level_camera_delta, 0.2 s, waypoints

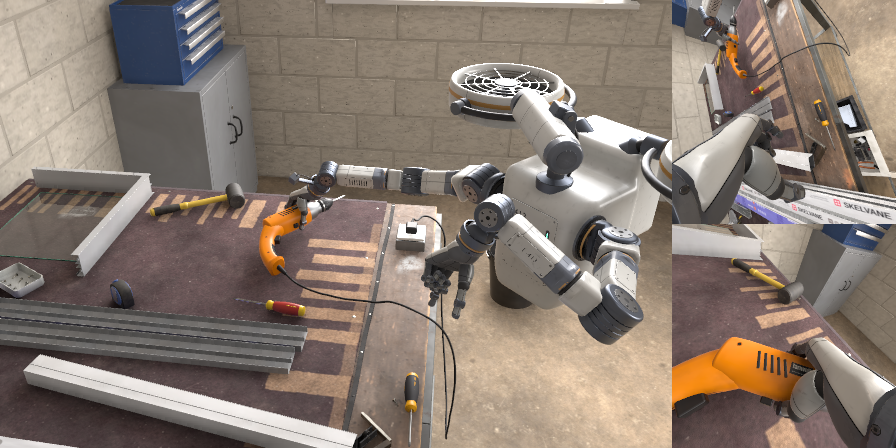R -151 1064 1759, -24 95 -22, -51 7 86, 52, tips 5 16 124, 21 83 126, 5 82 125, -12 81 122, -27 87 108. L 196 807 1010, -28 83 -48, 34 -38 -86, 55, tips 15 1 124, 15 -94 125, 6 -44 74, -10 -40 66, -22 -39 60. Camera 1122, -1 52 85, 100 2 0

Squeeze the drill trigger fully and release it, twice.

R499518501499502500485t505539489i500482498m500494499r500498500l499496501 L501500499500500500499t500500500i500500500m500500500r500500500l501500499
